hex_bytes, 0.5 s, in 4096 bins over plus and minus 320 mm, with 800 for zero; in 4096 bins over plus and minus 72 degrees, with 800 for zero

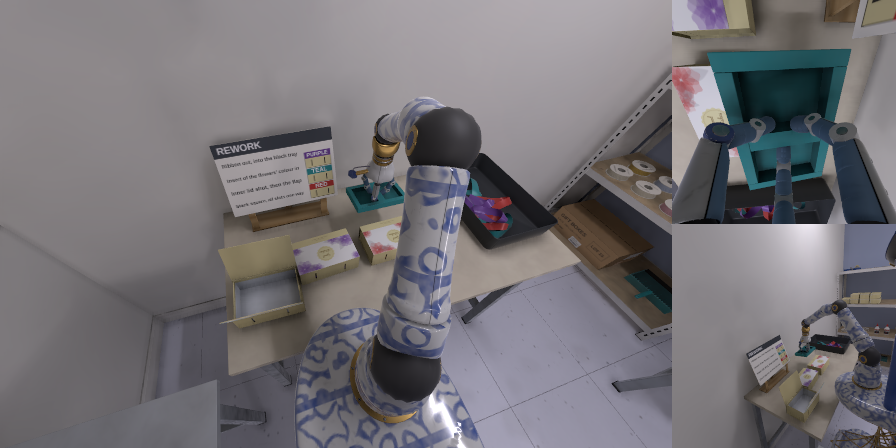R 133 606 617, -1 100 8, 23 -8 97, 27, tips 0 -20 145, 17 7 144, -22 12 147. Base. Camera 775, 0 78 62, 100 0 0

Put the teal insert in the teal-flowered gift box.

AB65F17277F37BA805EAC8008008008008008008037F97FC800800800
